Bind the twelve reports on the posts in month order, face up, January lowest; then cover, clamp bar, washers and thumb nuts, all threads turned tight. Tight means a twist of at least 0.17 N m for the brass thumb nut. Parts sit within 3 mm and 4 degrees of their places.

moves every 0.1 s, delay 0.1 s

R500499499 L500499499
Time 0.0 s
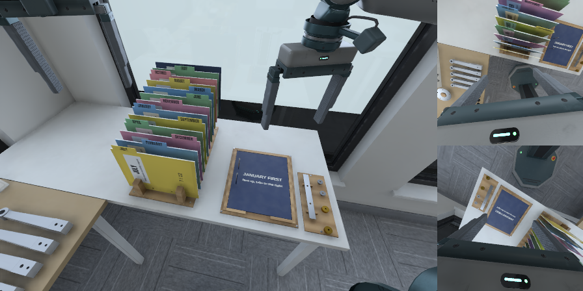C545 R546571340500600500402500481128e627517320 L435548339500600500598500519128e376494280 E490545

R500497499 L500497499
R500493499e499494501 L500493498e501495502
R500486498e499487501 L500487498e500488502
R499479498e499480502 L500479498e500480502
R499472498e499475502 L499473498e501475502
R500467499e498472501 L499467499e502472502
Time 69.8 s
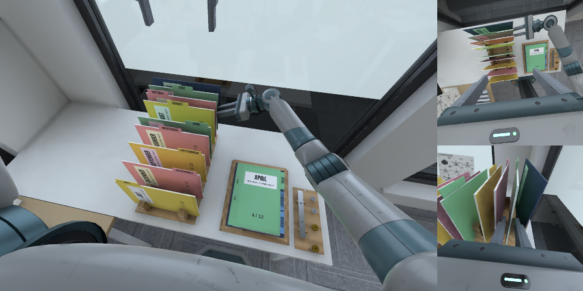C555 R491649398411542514518505598023e578617307 L480545358500600500598500482128e403491324 E512554

hold
hold
hold
hold
R509492498
R519483496
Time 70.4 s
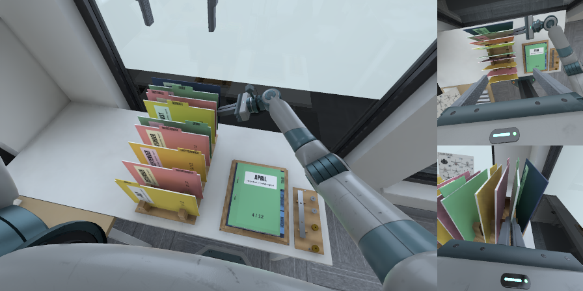C555 R491649398411542515518504598004e578617307 L480545358500600500598500482128e403491325 E512554

R534470494
R544459492
R553456491e544490493
R556457490
R559462489
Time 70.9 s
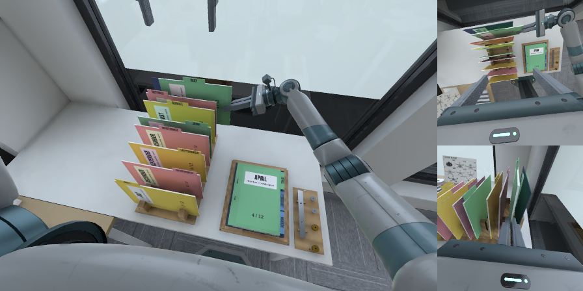C555 R510635395411543514518505598004e594614304 L480544358500600500598500482128e403491324 E512554

R561467488
R563476487
R565484486
R566490486
R566494485
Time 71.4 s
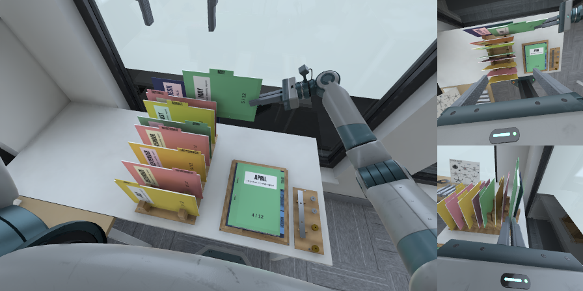C555 R537626391411543514518504598004e611611298 L480544358500600500598500482128e403491324 E512554

R566496485
R566498484500501502500
R563500480498503504500
R558504474496505506500
R543509466494509510500e526516457
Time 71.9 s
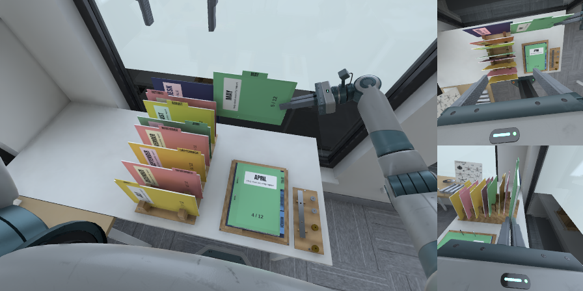C555 R565626384410541516520507598004e624610288 L480544358500600500598500482128e403491324 E512554

R527513461492512513500e522525447
R510516459490513516500
R500517459490513517500
R494517461490513517500
R493518461490514517500
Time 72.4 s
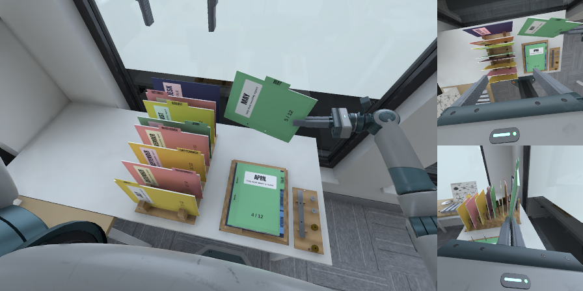C555 R571632370408526528534524591004e631620268 L480544358500600500598500482128e403491325 E512554

R493518461490514517500
R494518461490513517500
R494518462490513517500
R494518462490513517500
R492519462490513517500
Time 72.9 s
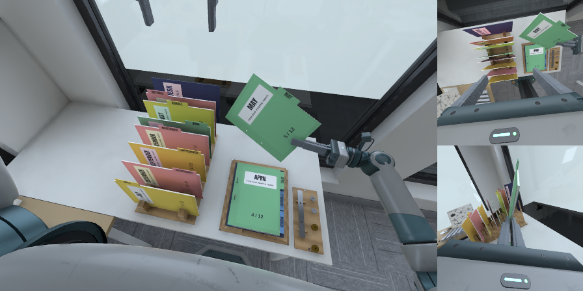C555 R569642352412509547545550574004e629634235 L480544358500600500598500482128e403491325 E512554

R491519462490513517500
R489519463490513517500
R487519463490514516500
R485519464490514516500
R483520464490514516500
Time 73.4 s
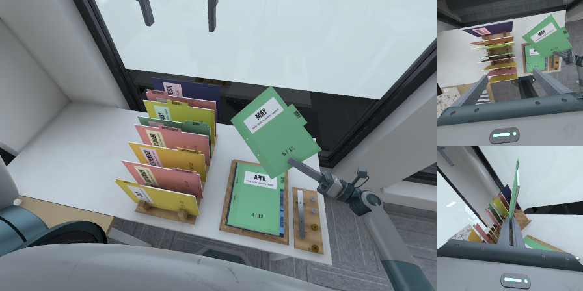C555 R566650338422499563545569557004e622639214 L480545359500600500598500482128e403491325 E512554

R482520465491513516500
R479520465491513516500
R477520465491513517500
R476520465490514517500
R474521465490514516500
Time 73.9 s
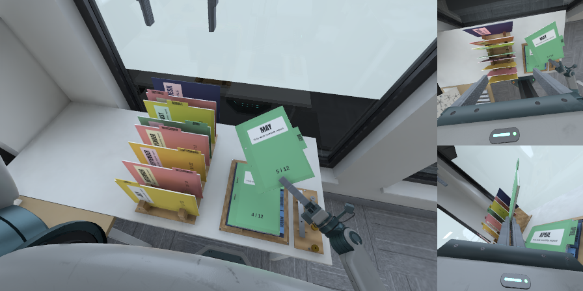C555 R558659324438494578536587535004e605643190 L480545359500600500598500482128e403491325 E512554

R472521466491514516500
R471522466491513516500
R471522466492513516500
R471523466491513516500
R472525466491513516500
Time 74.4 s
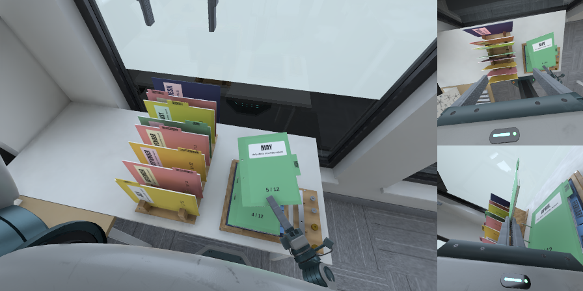C555 R547669309458495591519597514004e578642170 L480545359500600500598500482128e403491326 E512554

R474528468492512515500
R478530472493511512500
R484526480495507508500
R491520489497504505500
R497512495
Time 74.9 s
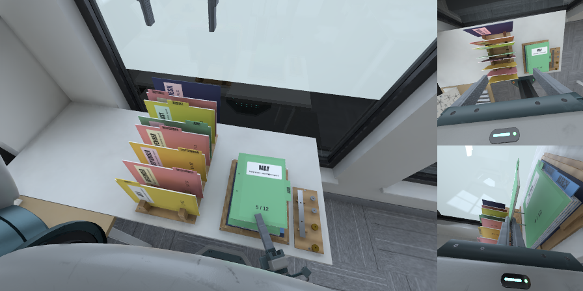C555 R538681298474500597502600500004e551636160 L480545359500600500598500482128e404491326 E512554

R500506498
hold
hold
hold
R499501499502501500500
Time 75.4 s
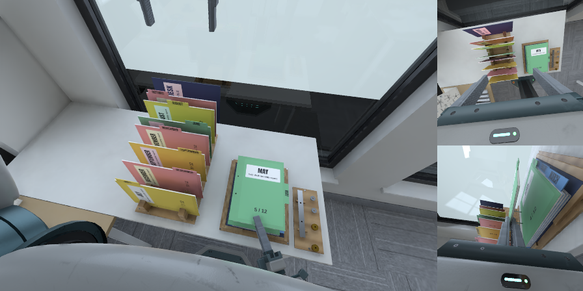C555 R537684297475501597500600499004e549636161 L480545359500600500598500482128e404491326 E512554

R499504499
R500506500
R501507500502501500500
R501507499
R500507499
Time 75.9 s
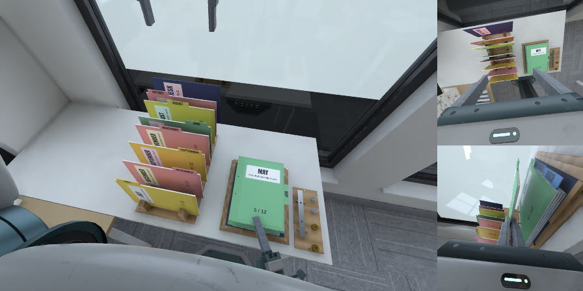C555 R537686297476499597500600501004e547637162 L480545359500600500598500482128e404491326 E512554

hold
hold
hold
R500503499500500499500
R500508499
R501514499499500498500
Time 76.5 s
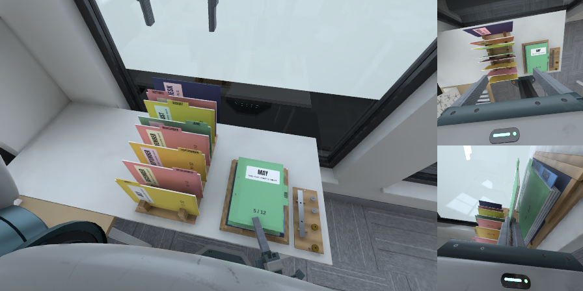C555 R537688297476500597500600500004e546638164 L480545359500600500598500482128e404491326 E512554

R501518499
R501518499499500498500
R500515499498500499510
R500507499
R501500498
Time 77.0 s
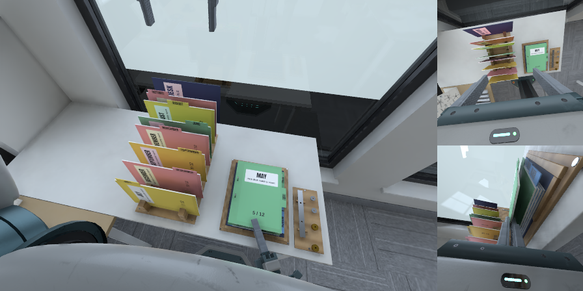C555 R537696297476503597502600497014e545639166 L480545359500600500598500482128e404491326 E512554

R503499494
R506499488
R510499480
R513499473
R515498470
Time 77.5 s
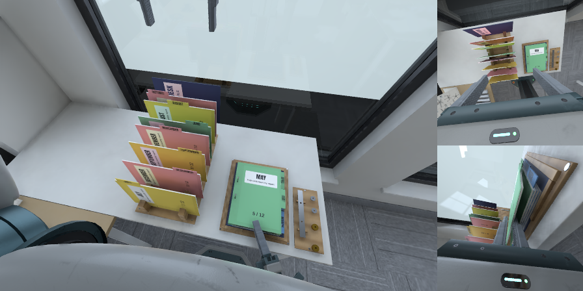C555 R539695294476503597503600497014e546638164 L480545359500600500598500482128e404491326 E512554

R516498469
R516497469
R514496471501500499500
R507489480502497497500
R498480491504495494500
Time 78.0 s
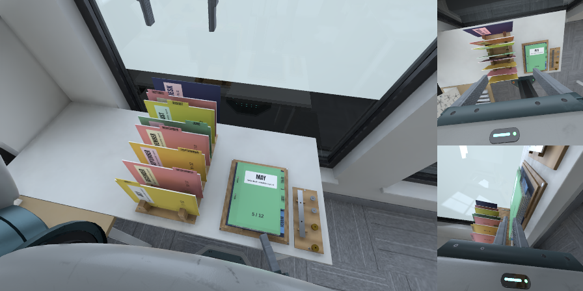C555 R545695282476504597503600497014e549633157 L480545359500600500598500482128e404491326 E512554

R487467499507491490500
R481459504509488487500
R479456508510486485500
R479459513511485485500
R480465519511485485500
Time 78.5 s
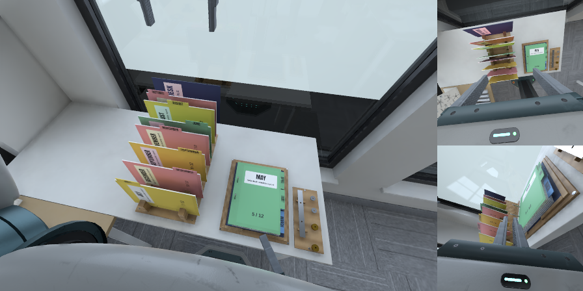C555 R539680281462499592519598509014e558630152 L480545359500600500598500482128e404491326 E512554

R481471524511484485500
R482476528511485485500
R483479531511485484503
R483482533511485485500
R484484535511485484500
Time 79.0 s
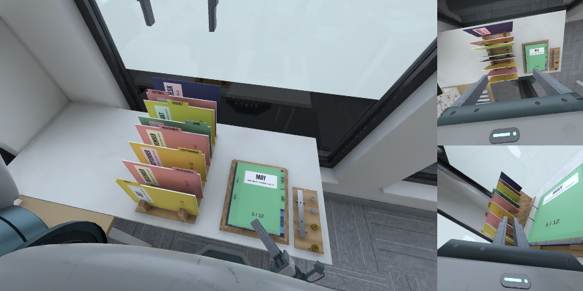C555 R531669293441495581536588531017e575638163 L480545359500600500598500482128e404491326 E512554

R485486536511485484500
R485487537511485484500
R486489538510485484500
R486489538510485484500
R486490538510485484500
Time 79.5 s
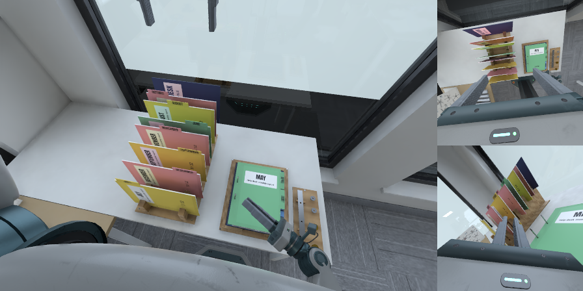C555 R524663309424499565545571554017e594646186 L480545359500600500598500482128e404491326 E512554

R486489538510485484503
R486490538510485484500
R487490538510485484500
R487490538511485484500
R487490538511485484500
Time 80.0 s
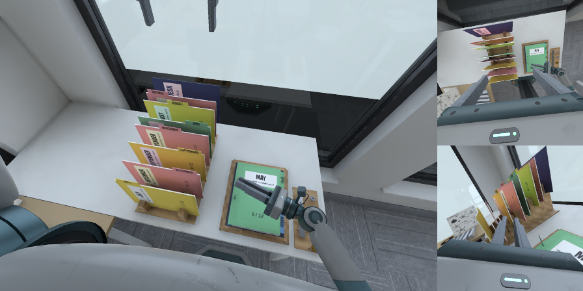C555 R518659324413508549546552572020e604649210 L480545359500600500598500482128e403491325 E512554

R487491538510485484500
R487491538510485484503
R487491538510485484500
R486491538511486484500
R484491539511486484500
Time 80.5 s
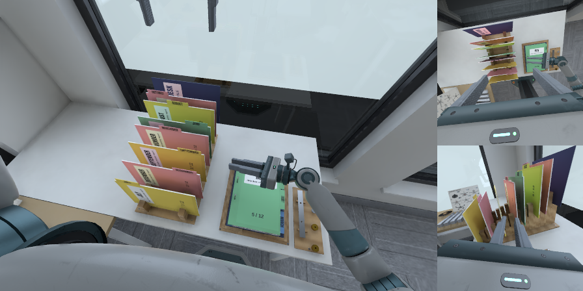C555 R512656340408522531537529588023e608647241 L480545359500600500598500482128e403491325 E512554

R482492539510486484500
R478494538509486485500
R475497534508488487500
R476500524506492491500
R480502514504496494500
